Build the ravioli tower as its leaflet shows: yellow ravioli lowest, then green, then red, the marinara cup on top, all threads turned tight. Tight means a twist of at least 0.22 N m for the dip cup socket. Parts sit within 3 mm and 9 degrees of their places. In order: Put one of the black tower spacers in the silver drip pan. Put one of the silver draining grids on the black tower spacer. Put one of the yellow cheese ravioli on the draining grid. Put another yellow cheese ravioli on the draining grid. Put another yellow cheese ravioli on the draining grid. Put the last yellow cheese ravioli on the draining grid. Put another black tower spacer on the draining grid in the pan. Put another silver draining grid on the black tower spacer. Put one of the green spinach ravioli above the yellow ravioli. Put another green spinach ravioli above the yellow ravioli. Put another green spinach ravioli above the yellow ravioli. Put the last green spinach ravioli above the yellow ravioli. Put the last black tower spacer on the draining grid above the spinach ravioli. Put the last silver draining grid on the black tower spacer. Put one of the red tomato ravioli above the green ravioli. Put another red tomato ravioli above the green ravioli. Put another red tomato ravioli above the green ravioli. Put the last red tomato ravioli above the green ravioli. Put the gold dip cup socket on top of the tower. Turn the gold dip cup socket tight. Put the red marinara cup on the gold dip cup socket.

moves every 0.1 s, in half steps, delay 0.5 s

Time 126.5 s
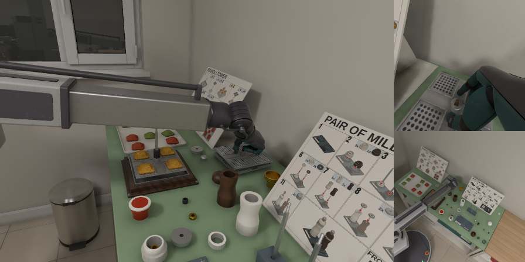C523 R547600443480589541593503537019t515521622i515574623m506536587r491532578l482532570e508552403

Rt500505500i500501500
Rt500505500i500503500
Rt500502500i499504501
Rt500504498i500498500m500500499
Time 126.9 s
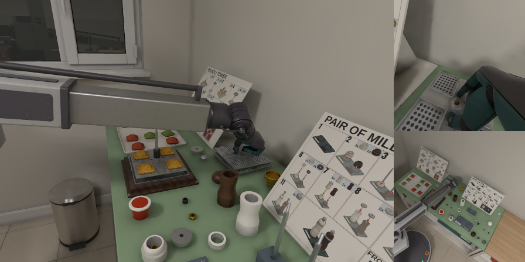C523 R547600443480589541593503537014t515523622i515568623m506536587r491532578l482532570e508553403

R501500498t501508497i501492499m500498496r500499496l501499497
Rt501510496i502489498l502499496
Rt501509497m500498496r500499496
Rt501511497i501489498m500498496r500499496l502500496
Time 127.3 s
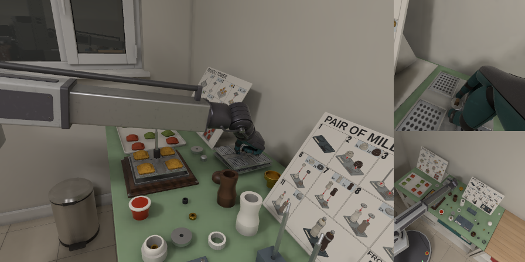C523 R547600443480589541593503537007t515528622i515566623m506536587r491532578l482532570e508553403

Rm500498496r500499496l501500496
Rt501512497m500499496r500499496
Rm501499496r500499496l501499496
R501498496t502513496m501499496r500499496l501500496
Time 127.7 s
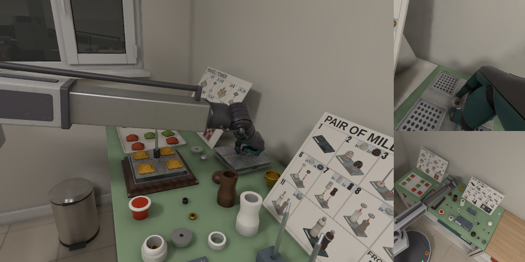C523 R547600443480589541593503537004t515531621i516565623m506535584r492531575l482531567e508553403

R501486496i502489498m500499496r500499496
R501474498m500499496r500499496l500500498
R501458498t502514495i502488497m500500496r500500496l500500498
R497452497r500500496
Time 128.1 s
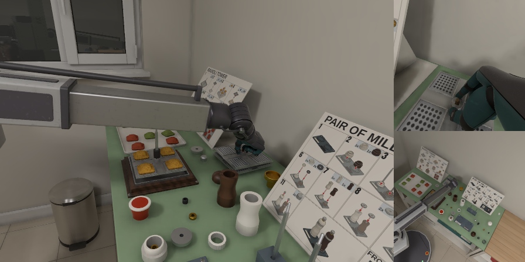C523 R547600443481589541593503537003t515531622i515564622m506533579r492530571l483531563e508553403

R486456492m500500497
R471466485502502501500m500501497r500500497
R452468478
R443468475
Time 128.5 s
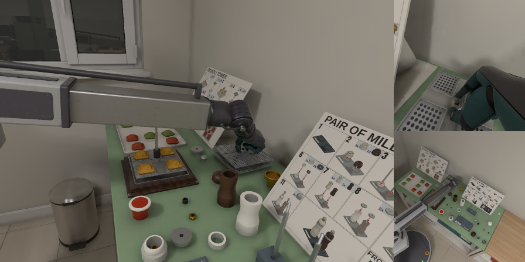C523 R547598442480589541593503537002t515531622i516564623m507532575r492529567l484531558e508550403

R452474478
R469484485
R486492492
hold
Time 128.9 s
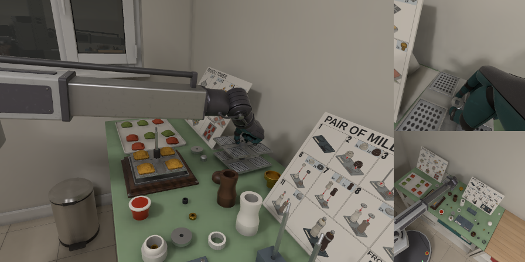C523 R543589441481589541593503536002t515531621i516565623m507532571r492528565l483531556e504543402

R501498498
hold
B499499500
B492495500
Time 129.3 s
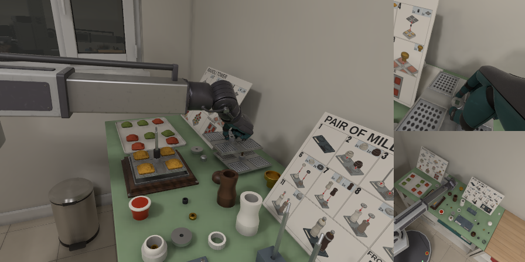C523 R533584437481589542593503536002t515531621i516565623m507533570r492528564l483531556e494539398

B479488500
B467481500
B460476499
B460476499
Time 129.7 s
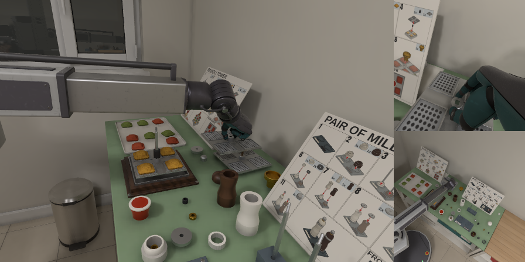C523 R533584437481589542593503536002t515531621i516565623m507533570r492528564l483531556e494538397

B465479500
B477487500
hold
hold
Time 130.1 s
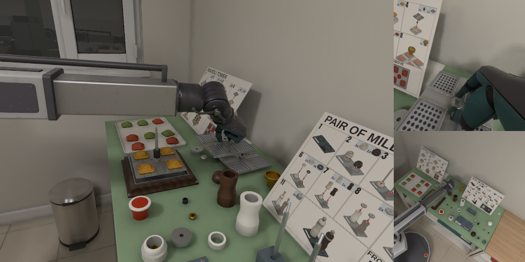C523 R525584432480589541593504536002t515531621i516565623m507533570r492528564l483531556e485538392

hold
hold
R493484496
R487470496
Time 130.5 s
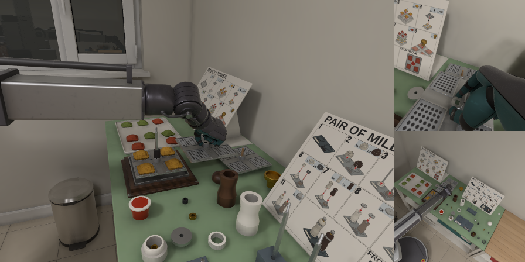C523 R510583421481589542593503536002t515531621i516565623m507533570r492528564l483531556e472538383

R470448495
R454428493
R442414491
R436414490
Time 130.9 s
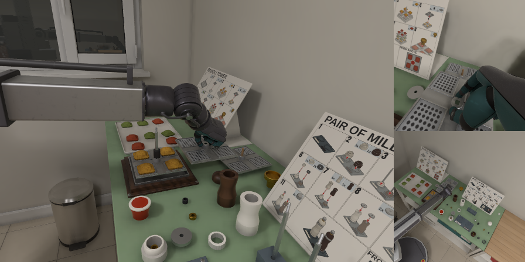C523 R511584422481589542593503536002t515531621i516565623m507533570r492528564l483531556e471538383

R433438493
R426466497
R415490498500500500500
R407502498
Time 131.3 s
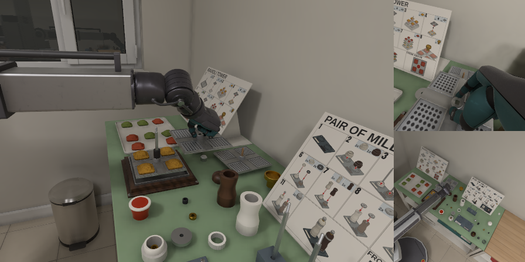C523 R504573421481589542593503536002t515531621i516565623m507533570r492528564l483531556e465529382

R422508496
R450508494
R476514495
R494516498
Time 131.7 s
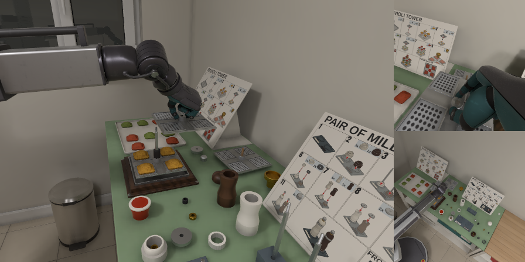C523 R489560420481589542593503536002t515531621i516565623m507533570r492528564l483531556e450518381

R502510499
hold
hold
R501500498
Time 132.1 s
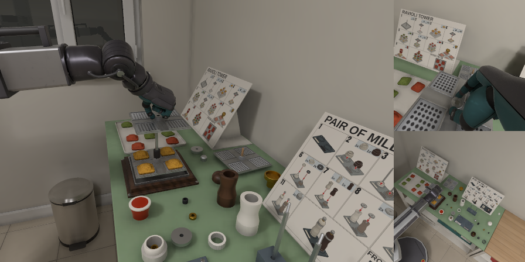C523 R473561420482589542594502535002t515531621i516565623m507533570r492528564l483531556e433520380

R500500500498502499500
R500502500494502498500
R500504500494502498500
R500506500t502512496
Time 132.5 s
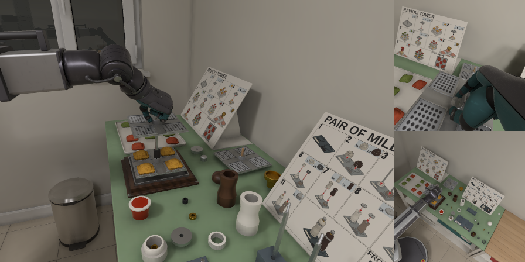C523 R472564420482589542593503536002t515531621i516565623m507533570r492528564l483531556e433522380

R502508499
R503510497
R501510496
R501508498
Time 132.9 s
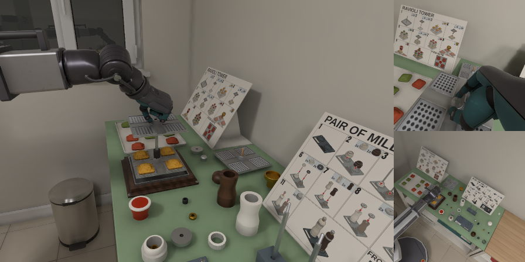C523 R472564420482590540594503535002t515531621i516565623m507533570r492528564l483531556e432522381

R501508498
R501508498
R501508496
R501508496
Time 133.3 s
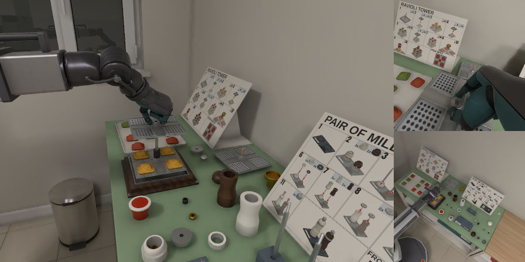C523 R472566421483591539594503534002t515531621i516565623m507533570r492528564l483531556e432523381

R502508499
R502510499
R501510498
R501508496
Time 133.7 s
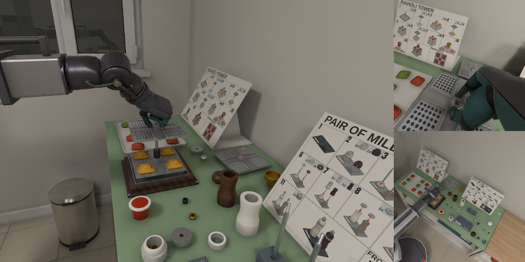C523 R472569421483590539594503534002t515531621i516565623m507533570r492528564l483531556e432525381

R501506496
R501504498
hold
hold
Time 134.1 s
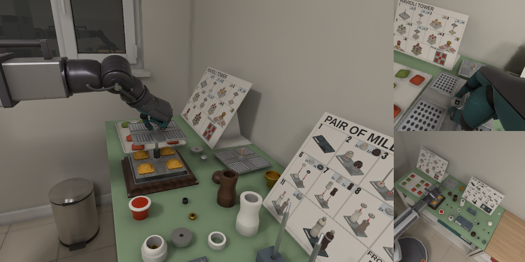C523 R472571421483590539594503534002t515531621i516565623m507533570r492528564l483531556e432527381

hold
R501506496
R501516496500502500500
R501530498
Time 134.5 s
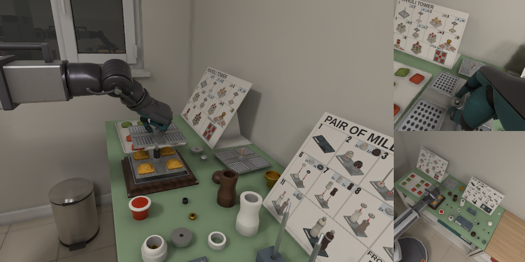C523 R472573421483591539594503534002t515531621i516565623m507533570r492528564l483531556e432528381

R501540498500504500500
R501540498
R501534496
R501524496
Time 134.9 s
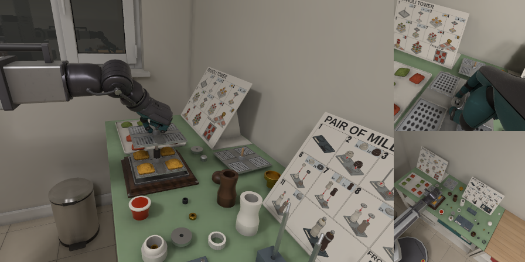C523 R472573421483591539594503534002t515531621i516565623m507533570r492528564l483531556e432529381

R501516498500502500500
R501508498
hold
hold
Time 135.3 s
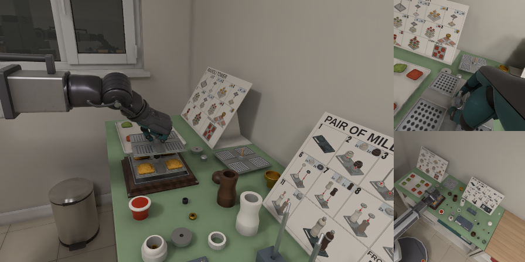C523 R472581421484591539595503532002t515531621i516565623m507533570r492528564l483531556e431535382

R501500498
Rt502509497i501490498r500500499
R501500498t500503499i500497499
Rt500499500i500501500r499500500
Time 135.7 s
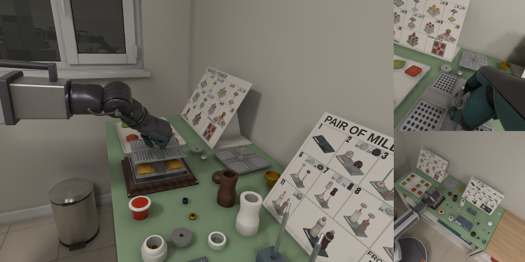C523 R472585421484591539595503531002t516531621i516565623m507533570r492528564l483531556e431539382

Rr499500500
Rt500499500r500500499
Rt500499500i500501500r500500499
Rt500497500i500503500
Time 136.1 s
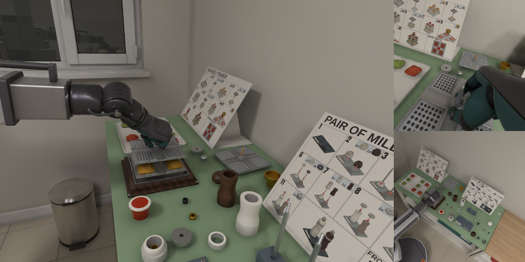C523 R472586421484591539595503531002t516531621i516565623m507533570r492528564l483531556e431539382

Rt500492500i500507500m500500504r500500503l500500503
Rm500501505r500499505l500500505
Rm499502511r499502508l500501510
R502498499m499501506r499501506l500500506
R502492499m500500508
R501486498m500501506r500501503l500500505
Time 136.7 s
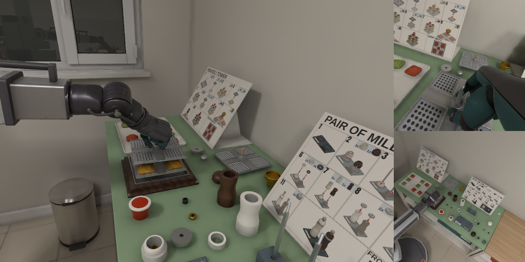C523 R472586421484591539595503531006t515529621i516568623m507533570r492528564l483531556e431539382

R501482498m500502507r500501503
R501484498r500501503
R501490498r500501502l500501502
Rm500501501l500501502
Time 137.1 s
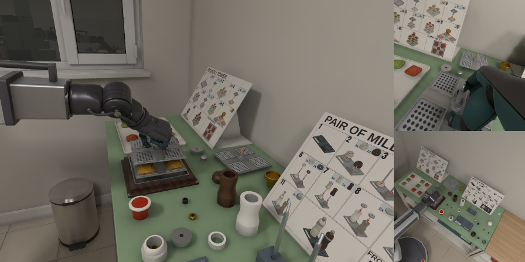C523 R472585421484591539595503531017t515522621i516574623m506534579r492529572l483531564e431539382

hold
R503500497l500501502
Rt500499500
Rt500496501i499504500
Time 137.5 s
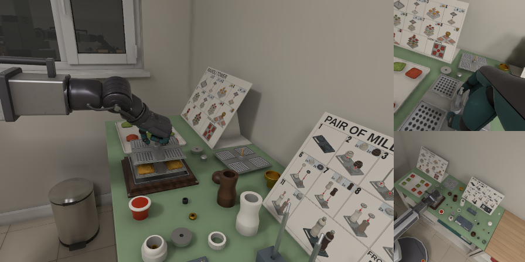C523 R472582421484591539595503531018t515522621i516574623m506535586r492530577l482531568e431536382

Rt499487502i499514499
Rt500477502i500523498
Rt500475500i500524496
Rt501480498
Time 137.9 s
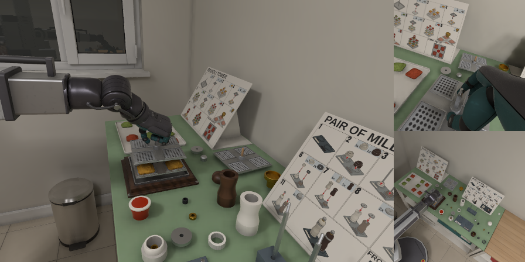C523 R472582421484591539595503531018t515522621i516574623m507536587r492531578l482532570e431536382

Rt500489498
hold
hold
R504486493498500499500t500502500i500498501
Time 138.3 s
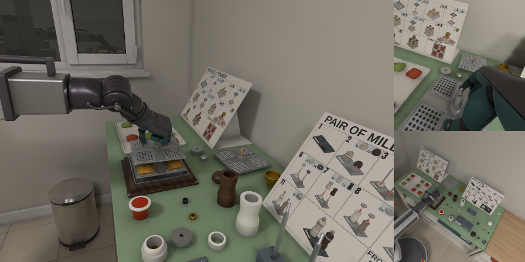C523 R472582421484591539595503531044t515505624i515592622m507536587r492531578l482532570e431536382

R507470492496500499500t500506500i500495501
R505458504492500498500t500509500i500492502
R503454524486500498500t500510500i500491502
R495468561480498498500t500510499i500493502
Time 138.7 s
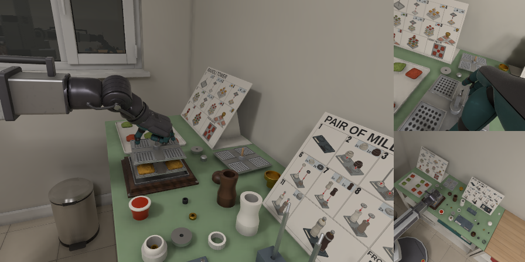C523 R472582421484591539595503531064t515490622i515603619m507536587r492531578l482532570e431536382

R484494591476498497500t500511492i500492496
R474520609476500495500t500511487i500491490
R469538614480500496500t501509487i501489485
R464552615482500497500t501506495i501494492
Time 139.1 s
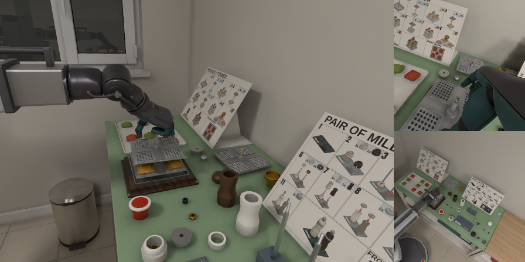C523 R473575421486593535595503531054t515497622i515597620m507536587r492531578l482532570e431530383

R466556611482498497500t500503500i501494497m500499498r500500498l501500499
R466558611484498497500t500503498i500500498m499500500r500500499l500500501
R467558607486500498500t499500499i499500499
R465556606488500499500t500502499i500497499m500500499r500499498l500500499
